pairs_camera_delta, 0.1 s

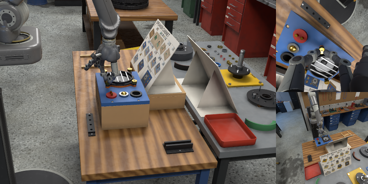R -144 -66 1606, -7 87 49, -71 -40 59, 8, tips 0 -17 176, 30 124 157, 0 14 177, -30 125 157. Base. Camera 1694, 5 -88 -47

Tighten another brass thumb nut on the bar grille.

position x=+0 y=+5 z=+2 rotation rx=-1.3 ry=+25.5 rz=+13.6 grip=-1 thumb thumb_x=+0 thumb_y=+1 thumb_z=+0 index index_x=+0 index_y=+0 index_z=+1 middle middle_x=+0 middle_y=+0 middle_z=+1 ring ring_x=+0 ring_y=+0 ring_z=+0 | base forward=+0 left=+0 turn_left=+0.0
